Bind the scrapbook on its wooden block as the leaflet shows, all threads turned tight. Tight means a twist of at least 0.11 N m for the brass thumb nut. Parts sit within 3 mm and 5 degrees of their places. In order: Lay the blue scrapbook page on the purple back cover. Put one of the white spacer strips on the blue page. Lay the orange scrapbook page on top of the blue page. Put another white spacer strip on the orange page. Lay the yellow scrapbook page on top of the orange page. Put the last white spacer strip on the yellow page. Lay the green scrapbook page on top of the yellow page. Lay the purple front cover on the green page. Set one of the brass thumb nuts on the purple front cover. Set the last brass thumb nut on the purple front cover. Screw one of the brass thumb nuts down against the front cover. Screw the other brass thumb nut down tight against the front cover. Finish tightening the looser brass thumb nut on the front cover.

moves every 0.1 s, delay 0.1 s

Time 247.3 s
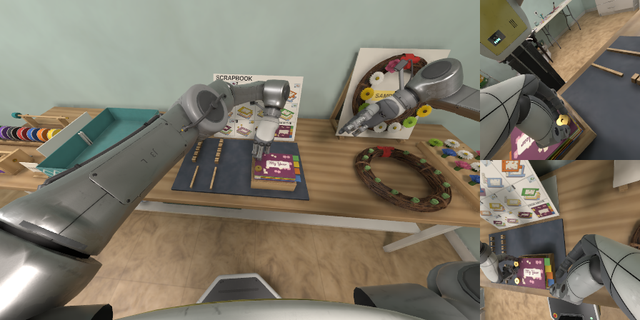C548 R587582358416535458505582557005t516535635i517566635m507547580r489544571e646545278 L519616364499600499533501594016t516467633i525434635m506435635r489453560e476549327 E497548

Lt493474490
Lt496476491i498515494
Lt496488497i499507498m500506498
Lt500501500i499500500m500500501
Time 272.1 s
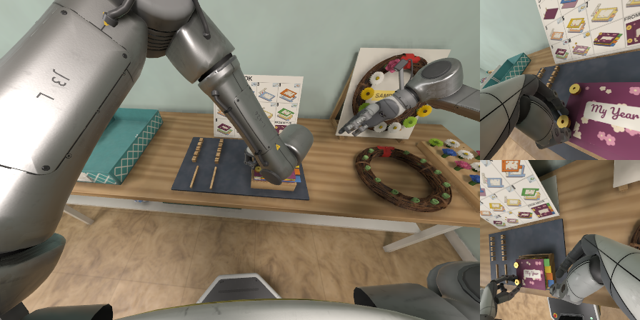C548 R587582358416535458505582557005t516535635i517566635m507547580r489544571e646545278 L517616345499600500560501420020t515470634i526435636m507434636r489457571e470503319 E497548

L499500500500551499500t502479493i498510496m499509495
L499500499500555500500t502481494r500500497
L499499498500556500500t502481494i498511497m500510496r500500497
L499499498499556499500t501481494r500500497e443510507
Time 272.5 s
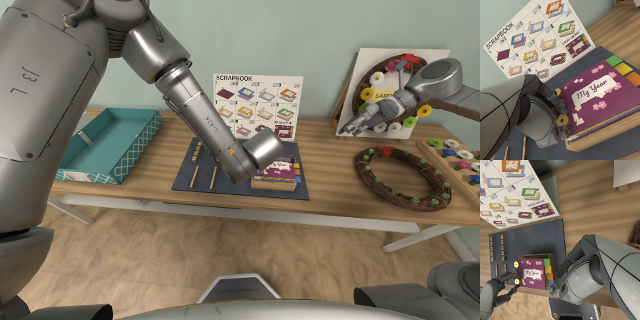C548 R587582358416535458505582557005t516535635i517566635m507547580r489544571e646545278 L517616346499600500490500401017t516467634i525434635m506434635r489457568e453504324 E497548

L499500499499556499500t501481494r500500497
L498500499500556499500t501481494r500499497e456511502
L498500500500556499500t501480494r500499497
L498500500499556499500t501480494r500499497
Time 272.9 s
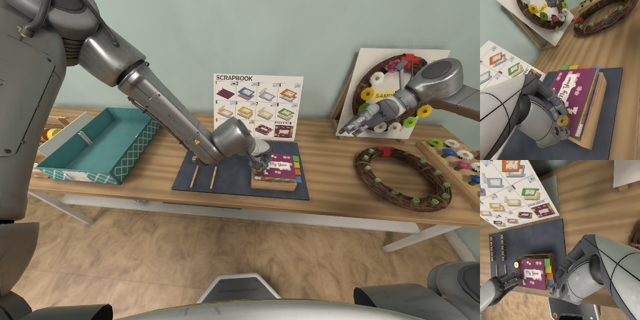C548 R587582358416535458505582557005t516535635i517566635m507547580r489544571e647545278 L518616345500600501420500440017t516468634i526435636m507435635r489456564e432507326 E497548

L498500500499555500500t501480493
L498500500499555500500t501480493r500499498e508515507
L498500500499556500500t501480493
L497500500499556500500t501480494r499498499
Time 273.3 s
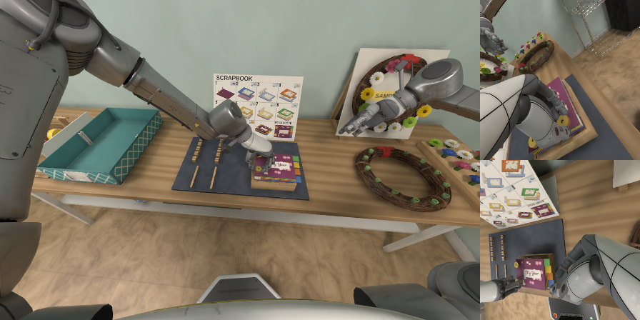C548 R587582358416535458505582557005t516535635i517566635m507547580r489544571e646545278 L518616345500600501402500518017t516468634i526435636m507435635r489455561e429511327 E497548

L498500500499555500500t501480494
L499500500500555501500t501480494
L499500500501556501500t501480494e554521505
L500500500500556501500t501480494
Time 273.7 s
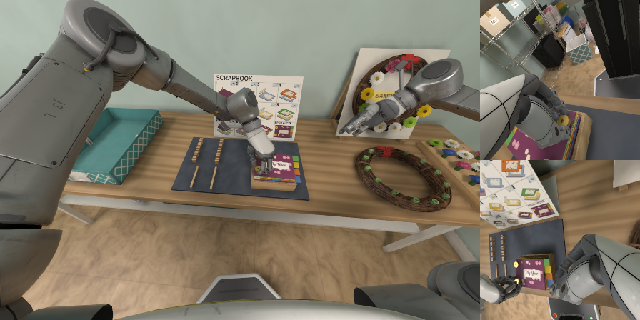C548 R587582358416535458505582557005t516535635i517566635m507547580r489544571e646545278 L517616345501600500446500584017t516468634i526435636m507435635r488453560e441520330 E497548

L500500500500556501500t501480493e549527500
L500501500501556501500t501480493m500508496
L500500499501543501500t501480493
L500500499501521501500t501480494
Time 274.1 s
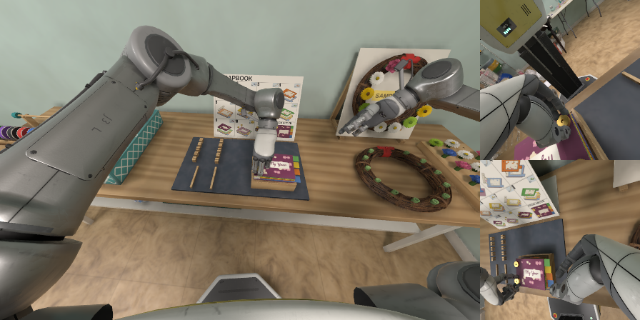C548 R587582358416535458505582557005t516535635i517566635m507547580r489544571e646545278 L517616346501600499523500597017t516468634i525435636m507435635r488453560e460527330 E497548

Lt501480494
Lt501480494
Lt501480494
Lt501480494
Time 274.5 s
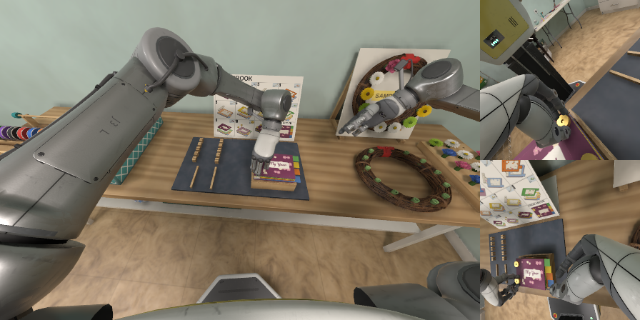C548 R587582358416535458505582557005t516535635i517566635m507547580r489544571e646545278 L517616346500600500533500594017t516468634i526435636m507435635r488453560e465528329 E497548

Lt500490497i499505498m500504498
Lt500501500i500501500m500501500
Li500499500m500499500
Lt500501500
L500500499500500500500i500499500m500499500
Lt500501500i500498500m500499500
Lt499503500i500496500m500497500
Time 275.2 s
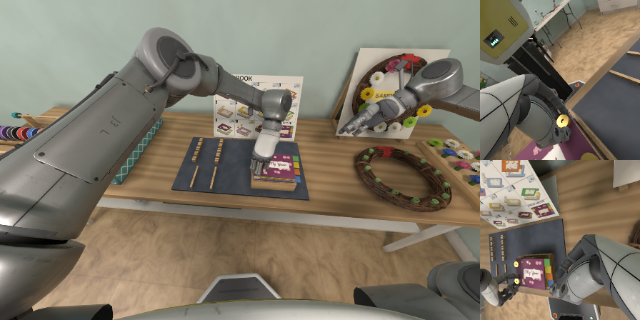C548 R587582358416535458505582557005t516535635i517566635m507547580r489544571e646545278 L517616346500600500533500594021t515470634i526434636m507433635r488453560e465528329 E497548

Lt499504500i499496500m500496500
Li499496500
Lt499504500m500498500
Li500498500
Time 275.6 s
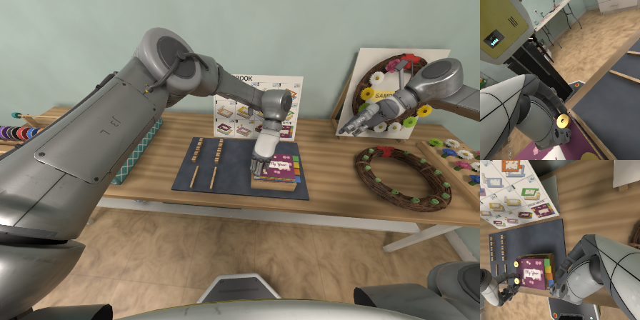C548 R587582358416535458505582557005t516535635i517566635m507547580r489544571e646545278 L517616346500600500533500594027t515472634i525430635m507429635r488453560e465528329 E497548

L499499500
L498498500500499500500t500500501i501498500r501503511
L498496500t500498500i501500500m500501500
L498494499500494500500t501492499i500504499m500503499r500502508
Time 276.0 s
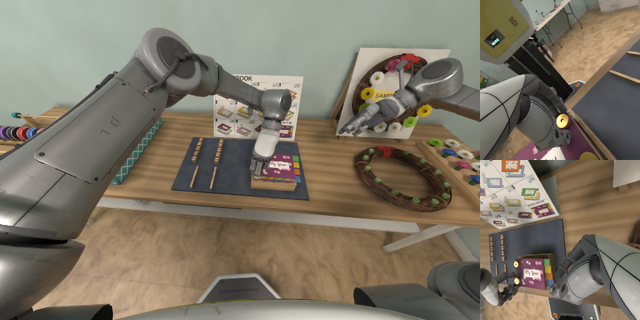C548 R587582358416535458505582557005t516535635i517566635m507547580r489544571e646545278 L517616346500600500532500595030t514474634i525428635m507429635r489456566e465528329 E497548

L498494499500486500500t501486497i499507499m499506498r500500498
L498494499501473500500t500499500i500499500m500499500r500500501
L499494499501458499500
L499495498500448499500
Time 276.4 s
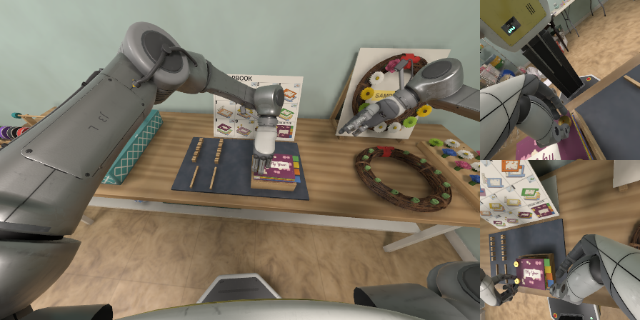C548 R587582358416535458505582557005t516535635i517566635m507547580r489544571e646545278 L517613346499600501503499600019t516466633i525431635m507431634r489456569e459526330 E497548

L498496498500445499500
L498498498500444499500e451486498
L499499498500444498500
L500500499500443498500
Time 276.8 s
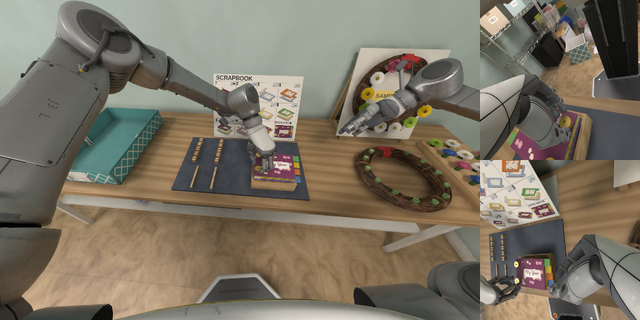C548 R587582358416535458505582557005t516535635i517566635m507547580r489544571e647545278 L517613346499600500430499571026t515470634i526428635m507429635r489456571e439521330 E497548

L500502499500444499500
L499505498501444499500
L499506498501444499500
L499505499501457499500
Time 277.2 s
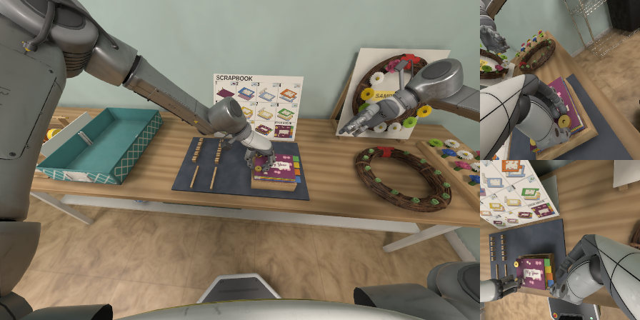C548 R587582358416535458505582557005t516535635i517566635m507547580r489544571e647545278 L517615346499600500400499496026t515470634i526428635m507429635r489456571e427512327 E497548

L499504499501478499500
L499503499
hold
hold
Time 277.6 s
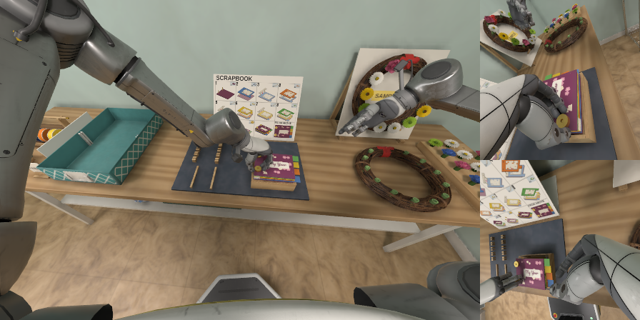C548 R587582358416535458505582557005t516535635i517566635m507547580r489544571e646545278 L517616346501600500406500467026t515470634i526429635m507429635r489456571e428508326 E497548

Li500500501
hold
L499501499t500497500i500502500m500503500
L499500498t501496500i500505500m500504500
L500500498m500504500
Lt500501500i500506500m500504500
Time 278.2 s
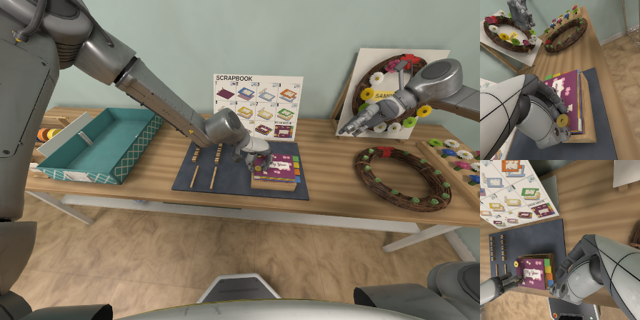C548 R587582358416535458505582557005t516535635i517566635m507547580r489544571e646545278 L517616346501600500406501467022t515469634i526430636m507431635r489456571e428508326 E497548

Li500506500m500499500
Li499507500
L499501498500502501500t500498500i499502499m500501500
L498501498500505501500t501487497i498506497m499507498r500500499
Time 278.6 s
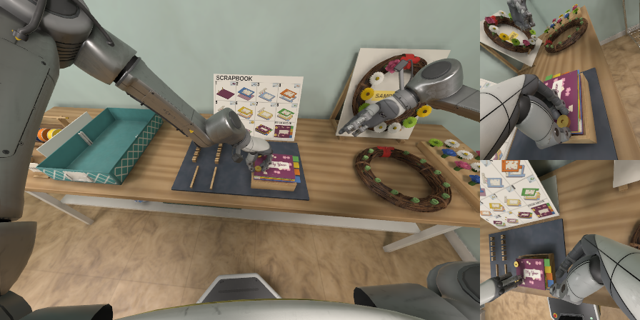C548 R587582358416535458505582557005t516535635i517566635m507547580r489544571e646545278 L517616346501600500406501467021t515470634i526434636m507432635r489456571e428508326 E497548

L498501499500509500500t502476492i498511495m499512495r500500497
L498500499500514500500t503470489i498516494m499514494
L499500499500517500500t503472489r500500497
L499500499500518500500t502473490r500500497
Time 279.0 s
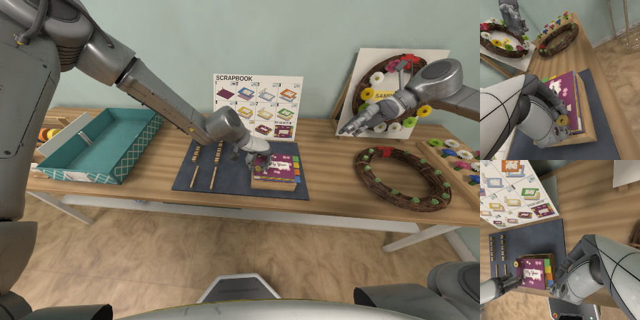C548 R587582358416535458505582557005t516535635i517566635m507547580r489544571e646545278 L517616346500600500402500479016t516467634i526435635m507434635r489456569e427510326 E497548

L499500499500518500500t502472489r500500497
L499500499500518500500t502473490r500500497
L499500499500518500500t502472489r500499497
L499500499500518500500t502473490r500499497
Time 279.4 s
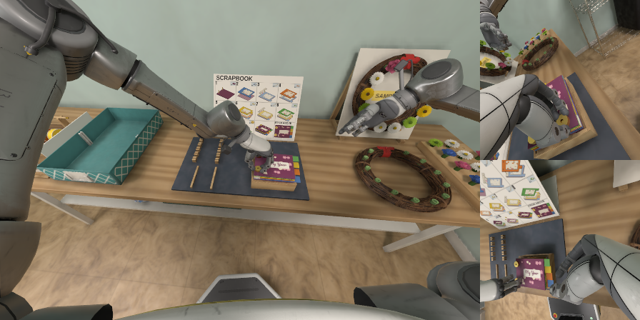C548 R587582358416535458505582557005t516535635i517566635m507547580r489544571e647545278 L517616346501600500400501505016t516467634i527436635m507434635r489456565e426514327 E497548

L499500499500517500500t502473489r500499497
L499500499500517500500t502473489
L499500499500518500500t502473489r500499498
L500500499500518501500t502473490
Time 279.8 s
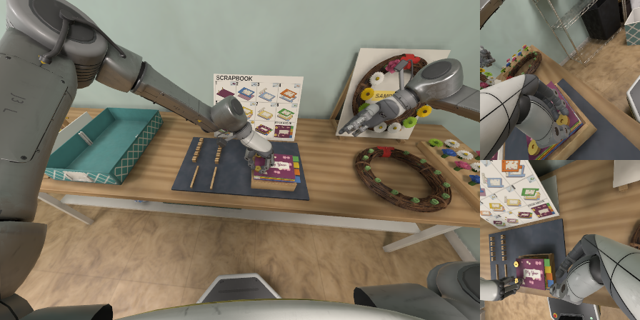C548 R587582358416535458505582557005t516535635i517566635m507547580r489544571e647545278 L517616346501600500405501531015t516467634i527436635m506434635r489455562e427518329 E497548

L500500499500517501500t502473490r500499499
L499500499500517500500t502473490
L499500499500514500500t502472490
Lt502472490
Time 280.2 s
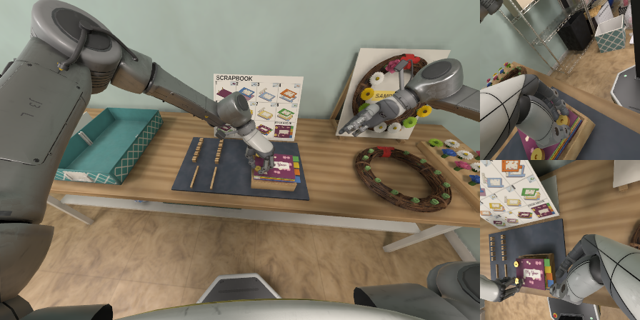C548 R587582358416535458505582557005t516535635i517566635m507547580r489544571e646545278 L517616346501600500416501555016t516467634i527436635m506434635r489454560e431521330 E497548

Lt502472490
Lt502472489
Lt502472489
L500500499500504500500t502472489
L500500499500511500500t501473489m500514494
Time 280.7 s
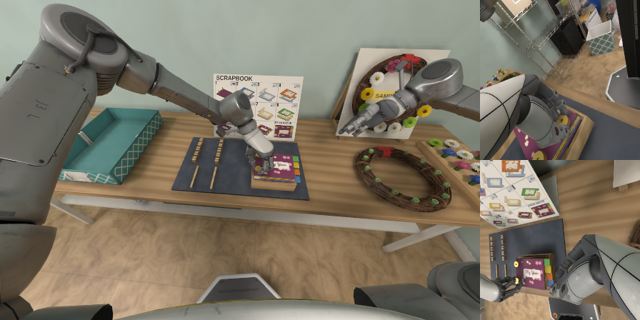C548 R587582358416535458505582557005t516535635i517566635m507547580r489544571e646545278 L517616346500600500420501560015t516467634i527436635m506434635r489454560e433521331 E497548

L500500499501516500500t501472489
L500500499501518500500t501472489
L499500499500518500500t501472489
L499500499500518501500t501472489
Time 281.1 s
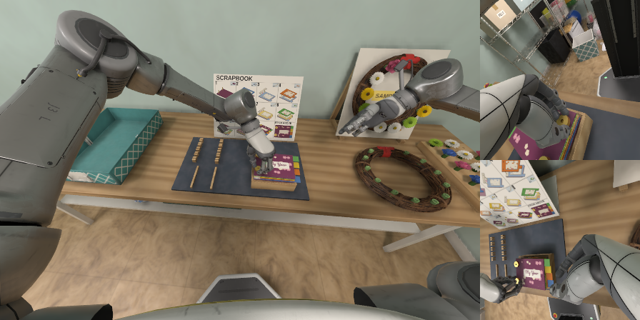C548 R587582358416535458505582557005t516535635i517566635m507547580r489544571e646545278 L517616346501600500434500575016t516467634i527436635m508434635r489454560e437524331 E497548

L500500499500514501500t501472490
L500500499500507500500t501472490i496513495
Lt501472489
Lt502472489
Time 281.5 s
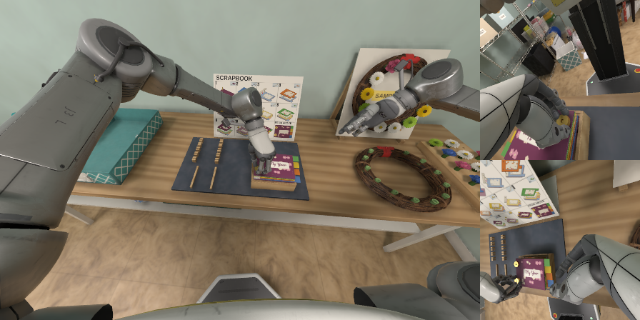C548 R587582358416535458505582557005t516535635i517566635m507547580r489544571e646545278 L517616346501600499450501587016t516467634i527436635m508434635r489454560e442526332 E497548

Lt502472489
L499500499501504500500t501472489
L499500499501512500500t501472489
L500500499500513500500t501472489
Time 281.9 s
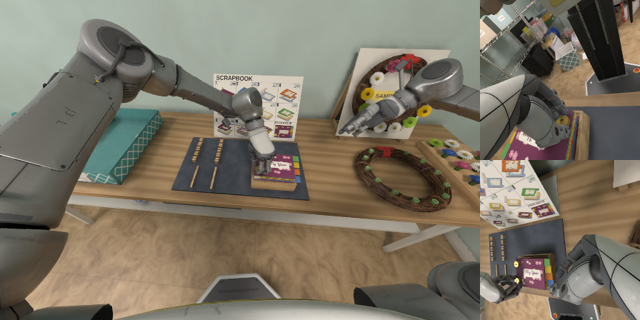C548 R587582358416535458505582557005t516535635i517566635m507547580r489544571e647545278 L517616346501600500452501588016t516467634i526436635m508434635r489454560e443526332 E497548

L500500499t501472489
Lt501472489
Lt501472489
Lt501472489
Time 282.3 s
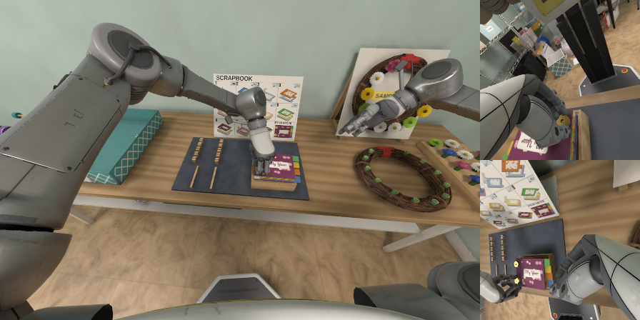C548 R587582358416535458505582557005t516535635i517566635m507547580r489544571e646545278 L517616346501600499463501593016t516467634i526436635m508434635r489454560e446527332 E497548

L499500499501504500500t501472489
L499500499501512500500t501472489
L500500499500513500500t501472489
L500500499500507501500t501472489
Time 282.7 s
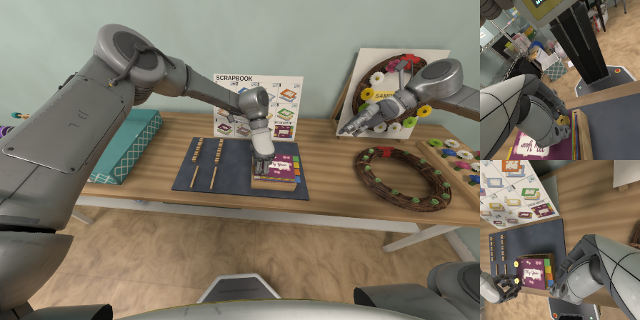C548 R587582358416535458505582557005t516535635i517566635m507547580r489544571e646545278 L517616346501600500473500596016t516467634i526436635m508434635r489454560e448527332 E497548

Lt501472489
Lt501472489
Lt501472489
L499500499500505500500t501472489
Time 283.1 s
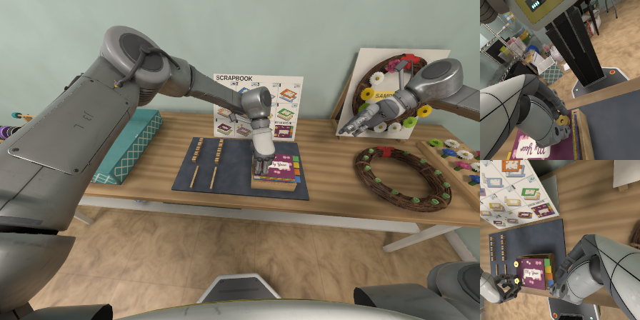C548 R587582358416535458505582557005t516535635i517566635m507547580r489544571e646545278 L517616346500600500476500597016t516467634i526436635m508434635r489454560e450528332 E497548

L499500499500513500500t501472489
L500500499500513500500t501472489
L500500499501507500500t501472489
Lt501472489
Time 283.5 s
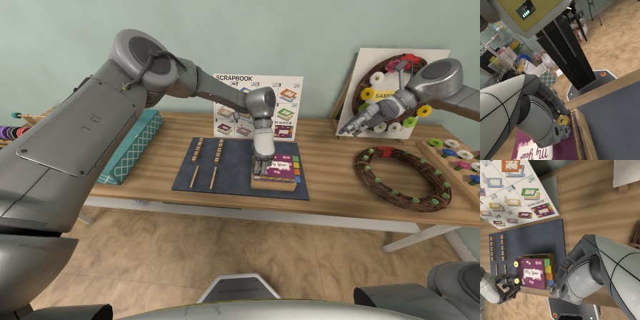C548 R587582358416535458505582557005t516535635i517566635m507547580r489544571e646545278 L517616346500600499490501599016t516467634i526436635m508434635r489454560e453529332 E497548

Lt501472489m498514493
Lt501472489
L499500499500504500500t501472489
L500500499500512500500t500472489
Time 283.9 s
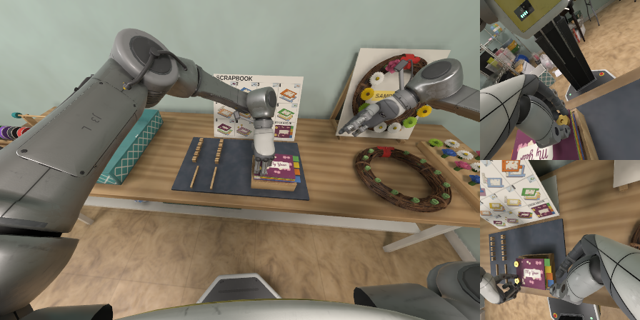C548 R587582358416535458505582557005t516535635i517566635m507547580r489544571e646545278 L517616346500600500492500600016t516467634i526436635m506434635r489454560e454529332 E497548

L500500499500513500500t500472489e516504498
L500500499500508500500t500473489
Lt500473489
Lt500473490
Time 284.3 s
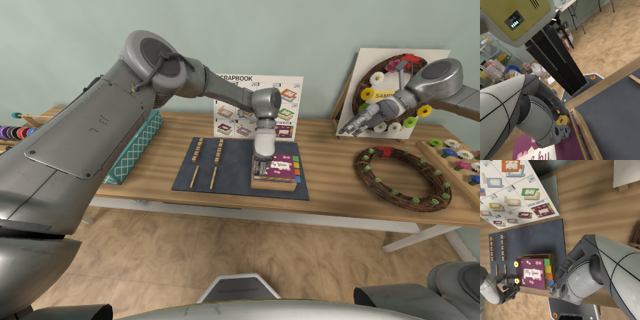C548 R587582358416535458505582557005t516535635i517566635m507547580r489544571e646545278 L517616346500600499505501600016t516467634i525436635m506434635r489454560e458529331 E497548

Lt500473490
L500500499501504499500t500473490
L500500499501512499500t499473490
L500500499500513500500t499473490
L500500499500507500500t499473490
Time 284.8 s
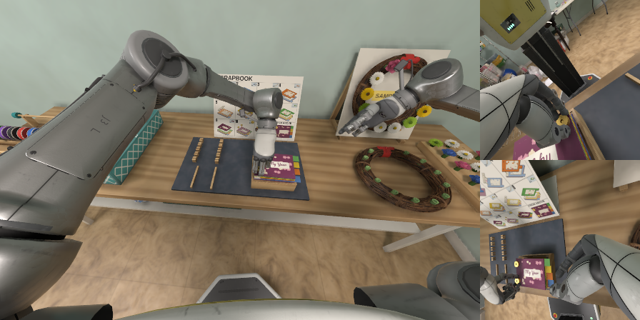C548 R587582358416535458505582557005t516535635i517566635m507547580r489544571e647545278 L517616346500600500513500599016t516467634i525436635m506434635r489454560e460529331 E497548

Lt499473490
L500500499501501500500t499473490
Lt499473490
Lt498473490
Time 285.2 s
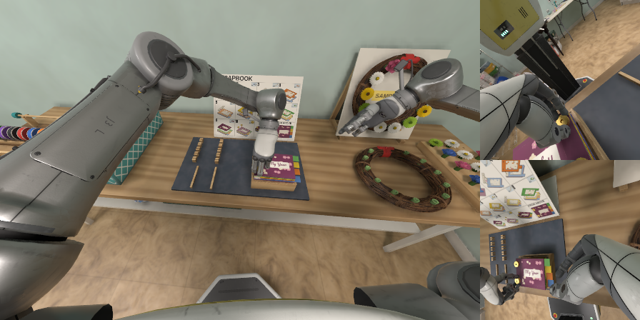C548 R587582358416535458505582557005t516535635i517566635m507547580r489544571e646545278 L517616346500600500520500598016t516467634i525436635m506434635r489454560e461529330 E497548

Lt498473490
L499500499500504500500t498473490
L500500499500512500500t498473490
L500500499500513500500t498473490
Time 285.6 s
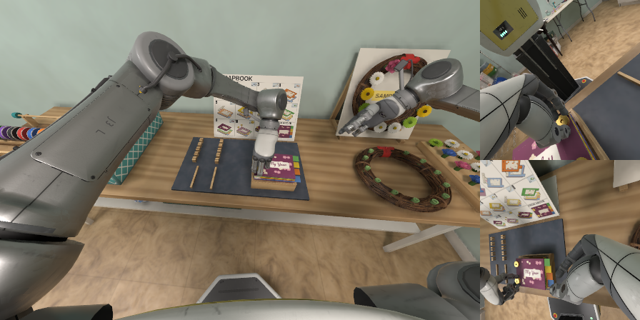C548 R587582358416535458505582557005t516535635i517566635m507547580r489544571e646545278 L517616346500600500522501598016t516467634i525436635m506434635r489454560e462529330 E497548

L500500499501507499500t498473490
Lt498473490
L499500499500501500500t497473490
Lt497473490
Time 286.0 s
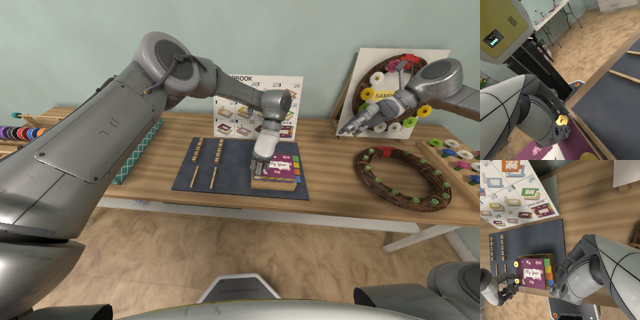C548 R587582358416535458505582557005t516535635i517566635m507547580r489544571e646545278 L517616346500600500533500594016t516467634i525436635m506434635r489454560e464529330 E497548

Lt497473490
Lt498486496i499507498m500507497
Lt500501500i500501500m500501500
Li500499500m500499500
hold
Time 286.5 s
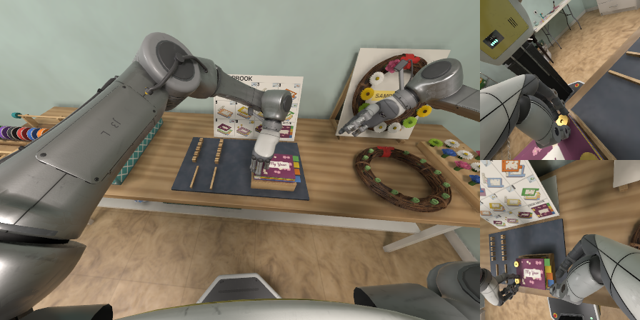C548 R587582358416535458505582557005t516535635i517566635m507547580r489544571e646545278 L517616346500600499534501594018t515468634i526435635m506434635r489454560e464529330 E497548

Lt500500499i500499500m500499500
Lt500501500i500499500
Lt499504500i499496500m500496500
Lt499504500i499495500
Li499495500
Lt499503500i500496500
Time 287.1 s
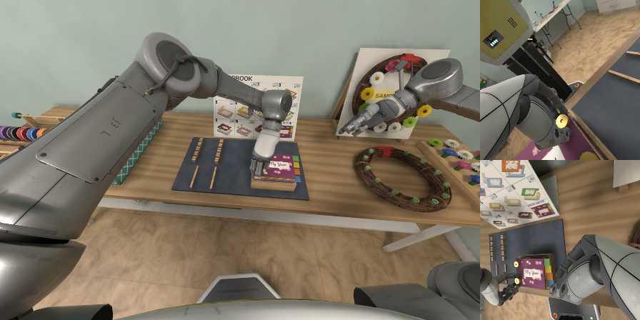C548 R587582358416535458505582557005t516535635i517566635m507547580r489544571e646545278 L517616346500600500534501594024t515471633i525432635m506429635r489454560e464529329 E497548

hold
Li501497500m501499500r500503511
Lt500496500i500501500m501501500r500503510
Lt501490499i500505500m501504499r500501505
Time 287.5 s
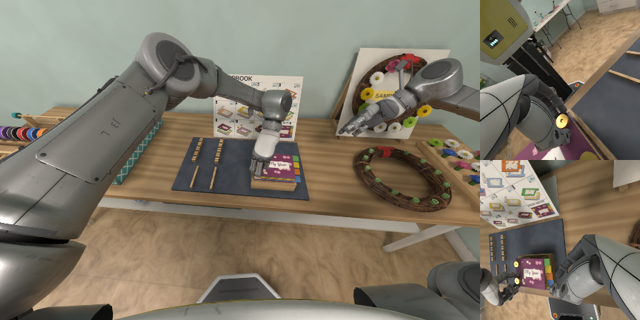C548 R587582358416535458505582557005t516535635i517566635m507547580r489544571e646545278 L517616346500600500534500594028t515473633i525428635m506429635r489455562e464529329 E497548

Lt501484497i499508499m500507498r500499497
Lt501486497r500500497
Lt500493498i500503499m500504499r500500497
L499499499t500497500i500501500m500502500r500500499
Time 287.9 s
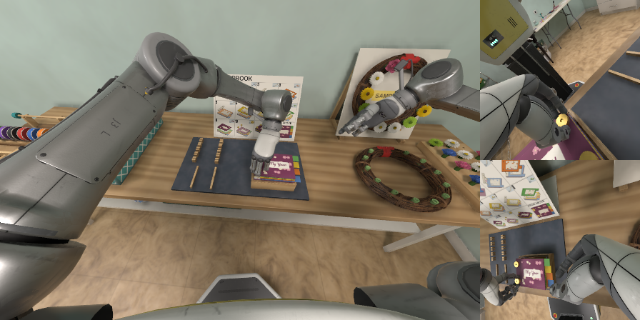C548 R587582358416535458505582557005t516535635i517566635m507547580r489544571e646545278 L517616346500600500534501594019t516467633i525432635m507432634r489456566e464529329 E497548

L499498499500498500500t500501500i500499500m500499500r500500501
L499496499500493500500r500500502
L499495499501486500500
L498494498501473499500i500501500m500501500e479496504
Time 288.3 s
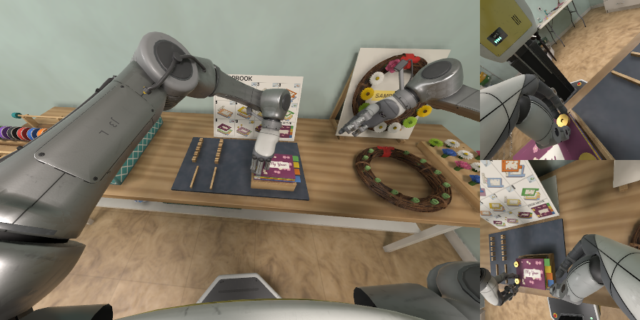C548 R587582358416535458505582557005t516535635i517566635m507547580r489544571e646545278 L517615346499600500527500596021t516468633i525431635m507430635r489456567e463529330 E497548

L498494498500458499500t500499500e466493505
L498494499500448499500i500499500m500499500r500500501
L498494499500444499500t500501500i500498500r500500503
L499495498500444499500t500503501m500498501
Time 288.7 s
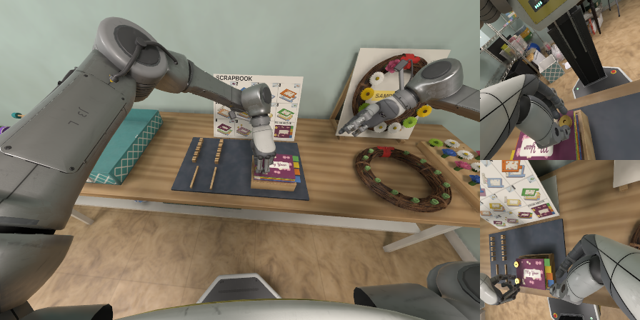C548 R587582358416535458505582557005t516535635i517566635m507547580r489544571e646545278 L517613346499600501464499593020t516467633i525431635m507430635r489456567e450525331 E497548

L499497498500444499500i500498501r500500503
L499500498500444498500e462482492
L499503498500444498500m500499500
L499505498501444499500
